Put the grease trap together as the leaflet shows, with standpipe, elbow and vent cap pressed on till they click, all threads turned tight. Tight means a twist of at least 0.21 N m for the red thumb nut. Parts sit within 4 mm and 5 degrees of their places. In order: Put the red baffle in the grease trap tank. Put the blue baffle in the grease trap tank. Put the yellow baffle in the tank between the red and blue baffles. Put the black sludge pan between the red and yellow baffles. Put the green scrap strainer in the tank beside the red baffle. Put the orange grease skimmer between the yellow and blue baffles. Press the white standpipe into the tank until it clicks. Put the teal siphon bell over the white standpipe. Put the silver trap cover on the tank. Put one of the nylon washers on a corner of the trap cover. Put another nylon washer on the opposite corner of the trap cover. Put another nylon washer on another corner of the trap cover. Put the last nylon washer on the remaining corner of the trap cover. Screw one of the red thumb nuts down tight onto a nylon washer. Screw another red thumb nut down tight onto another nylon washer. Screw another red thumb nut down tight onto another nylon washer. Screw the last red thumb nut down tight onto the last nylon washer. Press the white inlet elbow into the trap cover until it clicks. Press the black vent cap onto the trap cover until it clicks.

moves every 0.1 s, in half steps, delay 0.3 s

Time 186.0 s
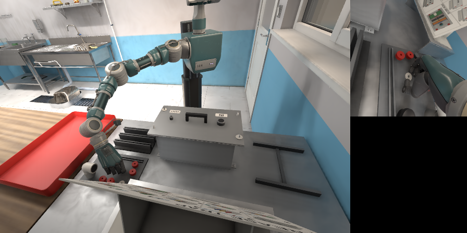C535 R426648361500600501571500430010t517528607i518563608m506543574r490540566l479539560e417572451

Rt501504499i501495498m500500497l501500497
Rt500503499m500500497r500500497
Rm500500497r500500497l501501498
Rm500500497l500500498
Rm500500497r500500497l500500498
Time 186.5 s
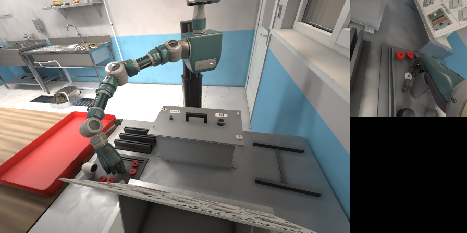C535 R426648361500600501571501430010t517529606i518563608m506544571r490540563l478539558e417572451

hold
R501492502m500500497r500501498l500501498
R501480502
R503458503
R507436504498502499500m500501499r500501499l500501499
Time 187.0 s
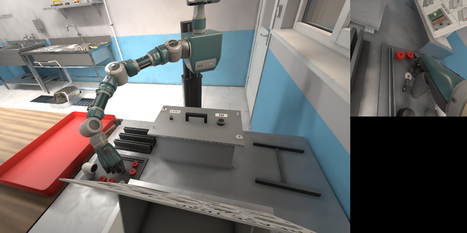C535 R426648361500600501571501430009t518529606i518564608m506544567r490540559l479540554e417572451

R513416506498504499500
R521400508
R535394510500504500500
R548398513500504500500
R562408517501506498500
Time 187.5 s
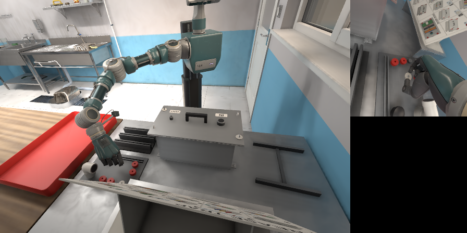C535 R427634361500600500570500429010t518529607i518563608m506544564r490541558l478541553e415567455

R573418520501506498500
R585430523500504500500
R595442524500504500500
R603454526501504498500
R607464527501504498500
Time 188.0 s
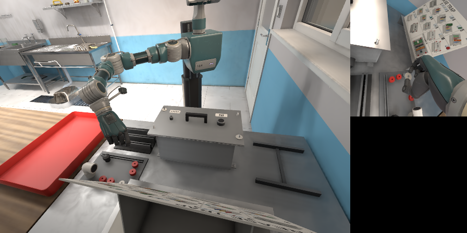C535 R441610365500600500567500426010t518529607i518563608m506545564r490541558l478542552e411562462

R608470530501504498500
R609474528501504498500
R609476528501504498500
R609478528501504498500e516498463
R608476530500504500500e520496458
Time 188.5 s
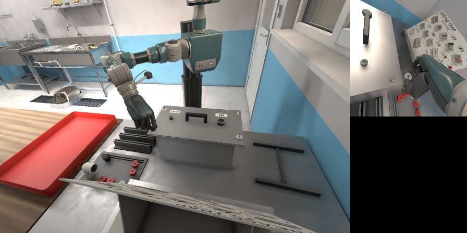C535 R465601370499600500564500423010t518529607i518563608m506545564r490542558l478542552e412561461

R608476530500504500500e526496451
R608478530501504498500e533500447
R609478528501504498500e539498440
R608478530500504500500
R608476530500504500500
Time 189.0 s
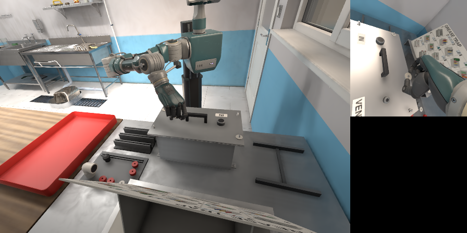C535 R495594378500600500561500421010t518529607i518563608m506545564r490542558l478542552e417561451

R608476530501504498500
R609478528501504498500
R609486528500504500500e580484435
R610492530500504500500
R608504530500504500500
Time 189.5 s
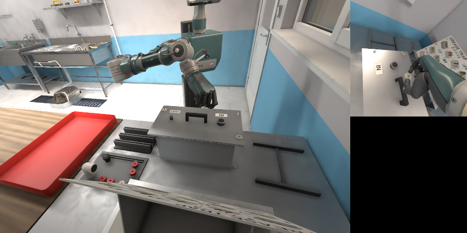C535 R523589385500600500558500418010t518529607i518563608m506545564r490542558l478542552e430560434

R602522528500506500500
R585540523500506500500
R559558518500506500500
R532560511
R513548506
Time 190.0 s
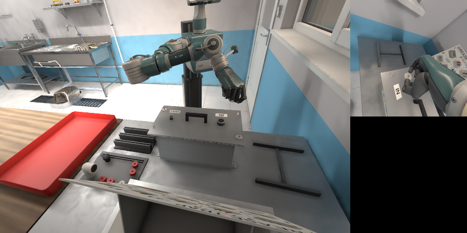C535 R550590391500600499554500416010t518529607i518563608m506545564r490542558l478542552e452558418

R503528503
R501512502500500500500e498502501
Re496494501
hold
hold
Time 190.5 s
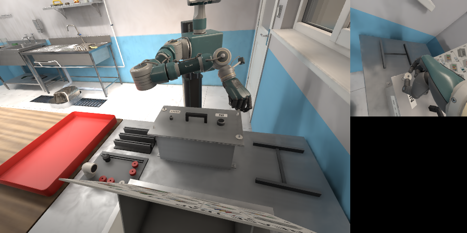C535 R556602393500600499552500415010t518529607i518563608m506545564r490542558l478542552e460564415

hold
R501506502
R501516504
R501522504
R501522502
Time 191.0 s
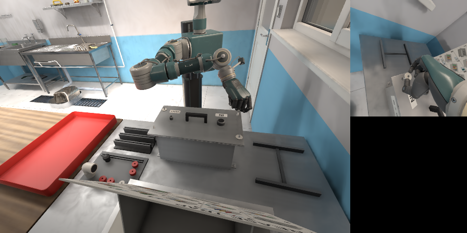C535 R556602393500600500552500415010t518529607i518563608m506545564r490542558l478542552e459563415

R501520502
R501518502t499502499i500496498r500501499
R501512502t500501500i500499500r500501500
R501506502t500499500i500501500r500499500
R501500502t500498500i500502500r500499500
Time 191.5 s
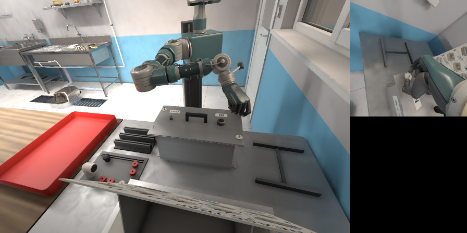C535 R556607393500600500552500415010t518529607i518563608m506545564r490542558l478542552e459566415

Rt500497500i500503500
R501496502t499494501i499507500m500499504r500500502l500500502
Rt499495500m500500506l501498505
Rm500500506r500499506
Rt500499499m500500506l500500503
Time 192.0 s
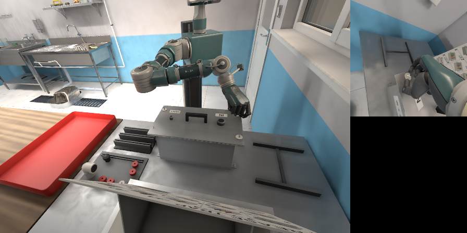C535 R556609393500600500552500415013t518527607i518566608m506545564r490541558l478542552e459567416

Rr500500504l500500502
Rr500500502l500500502
R501500502m500500502r500500502
hold
Rl500499501
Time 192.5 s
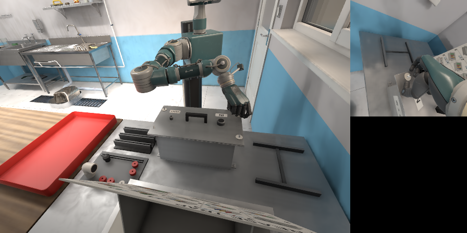C535 R556608393500600500552500415020t517523606i517571608m506544573r490540564l478540558e459567416

R501500502
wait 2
R501482502
R501462502
R499450502
R494450500
R472440490
R445434481
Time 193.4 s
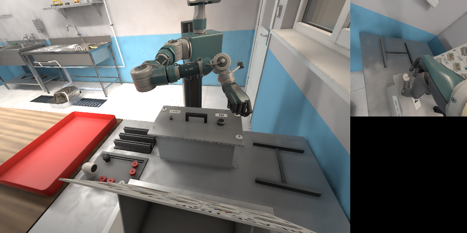C535 R556605393500600499552500415020t517523606i517571608m506544574r490540566l478539560e459565415

R417446469e430476535
R402468463e419488544
R395488459e420500550
R395500459e421510555
R395506459e428508557
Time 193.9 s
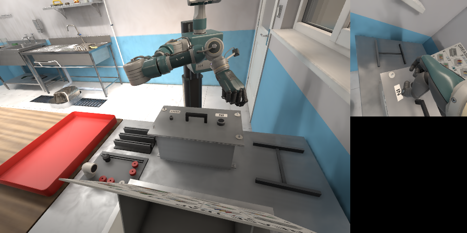C535 R545591389500600500552500415020t517523606i517571608m506544574r490540566l478539560e451559419

R397512461
R395516461498502501500
R395516459
R395514459
R395514459
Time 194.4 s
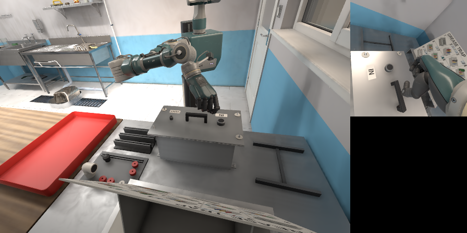C535 R518591378500600500552500415020t517523606i517571608m506544574r490540566l478539560e431560433

R395514459
R395516461
R395514461
R395514461
R395516459
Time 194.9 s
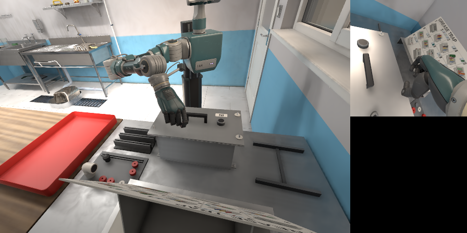C535 R490595366500600500552500414020t517523606i517571608m506544574r490540566l478539560e420562445

R395520459e494498507
R399528462
R402536463498502501500
R410552467
R418566467
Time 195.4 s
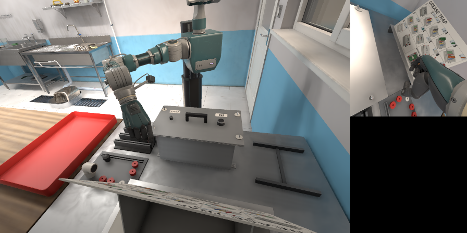C535 R462600355500600500552500415020t517523606i517571608m506544574r490540566l478539560e417562450

R429582472
R442592478
R458602486
R473604493499500502500
R486590498e520530481
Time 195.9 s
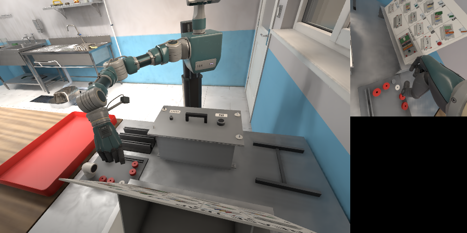C535 R441612346501600500551500414020t517523606i517571608m506544574r490540566l478539560e419566447

R496572501499502502500
R499550502
R501536502
R501518502
hold
